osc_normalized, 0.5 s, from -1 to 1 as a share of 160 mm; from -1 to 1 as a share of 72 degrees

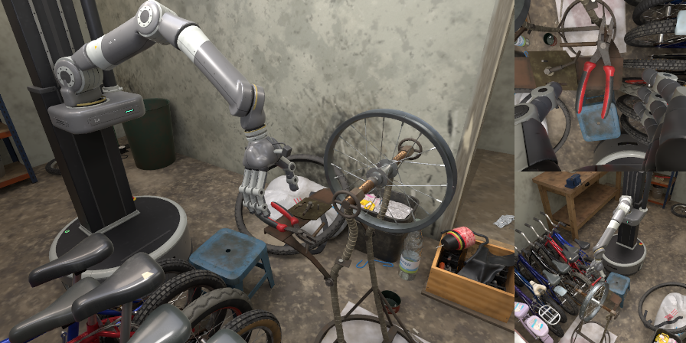R 821 117 654, 27 4 -96, -14 -99 -8, 120, tips 0 -72 176, 30 71 178, 0 71 178, -30 71 178. Camera 1278 -492 1125, -58 68 -46, 78 63 -6

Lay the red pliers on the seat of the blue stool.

[0.025, 0.003, -0.117, 0.000, 0.000, 0.000, -0.43, 0.000, 0.039, 0.003, 0.000, -0.029, 0.001, 0.000, -0.029, 0.001, 0.000, -0.029, 0.001]
